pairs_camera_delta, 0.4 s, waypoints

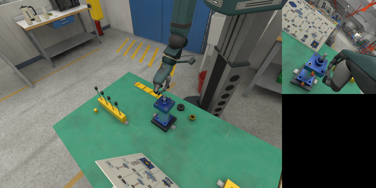R 100 -6 634, 12 76 64, -78 47 -42, 1, tips 18 34 106, 18 57 108, 6 44 65. Base. Camera 645, -11 -68 -72

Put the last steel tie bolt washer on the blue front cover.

position x=+2 y=+3 z=-11 rotation rx=-0.5 ry=-0.3 rz=-0.3 grip=-1 thumb thumb_x=+0 thumb_y=+3 thumb_z=-1 index index_x=+0 index_y=-3 index_z=-2 middle middle_x=+0 middle_y=+0 middle_z=+0 | base forward=+0 left=+0 turn_left=+0.0
